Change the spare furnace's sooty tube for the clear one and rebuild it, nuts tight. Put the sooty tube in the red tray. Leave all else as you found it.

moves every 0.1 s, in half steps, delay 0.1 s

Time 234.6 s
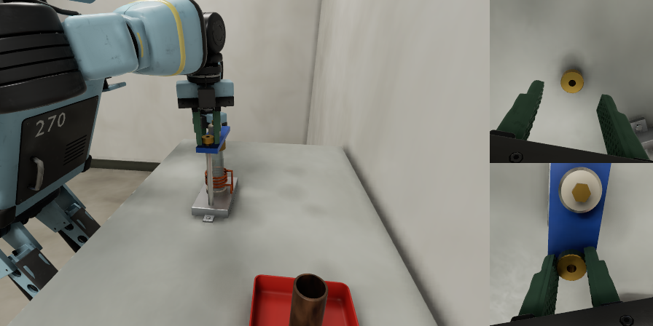C525 R484552393500600499599500511027e447502326 L476583461500600500576500435055e453509531

R500500498500610502500e496486498
R500500498500612502500
R498500498500612500500
R498500498500610500500
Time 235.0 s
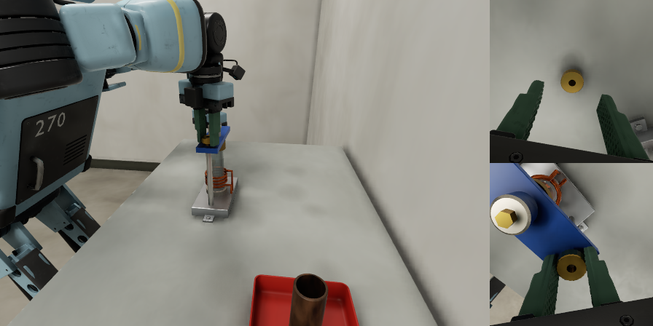C525 R484552393500600499575500434027e446500326 L476583461500600500576500435055e453508531

R498500498500610502500
R498500498502610502500e496482500
R498500498502610502500
R498500500500610502500
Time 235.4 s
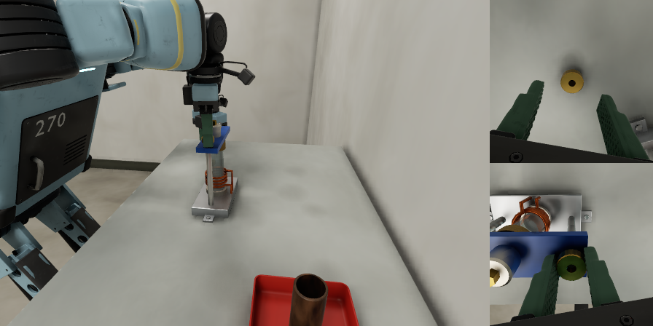C525 R484552393500600500491500400027e445496326 L476583461500600500576500435055e453509531

R498500500500610502500
R498500500500610500500
R498500500500612500500
R498500500500610500500
